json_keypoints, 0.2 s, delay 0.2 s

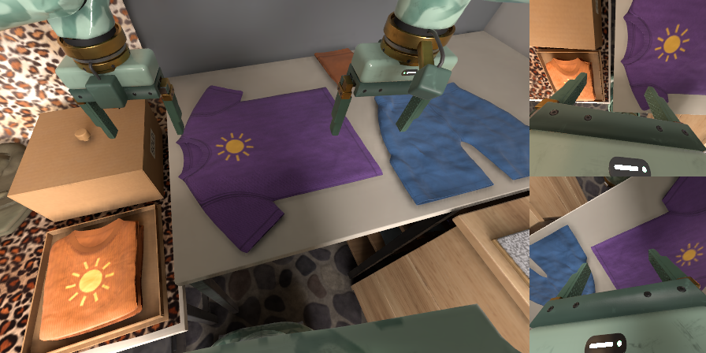R 426 -220 293, 0 0 -100, 6 100 0, 103. L 485 150 280, 0 0 -100, -6 -100 0, 103. Base. Head -8 56. Camera 169 -10 563, 55 -8 -83, -14 -99 0
{"right": {"points": [426.1, -219.6, 413.3, 422.1, -281.0, 293.3, 429.9, -158.3, 293.3]}, "left": {"points": [485.2, 150.0, 399.5, 481.3, 88.6, 279.5, 488.9, 211.4, 279.5]}, "base": [0.0, 0.0, 0.000], "head": [-0.141, 0.978]}

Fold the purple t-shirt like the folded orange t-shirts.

{"right": {"points": [438.3, -228.6, 395.4, 422.7, -282.4, 275.5, 453.0, -174.6, 275.4]}, "left": {"points": [481.8, 142.0, 382.4, 466.4, 88.1, 262.4, 496.6, 195.9, 262.3]}}
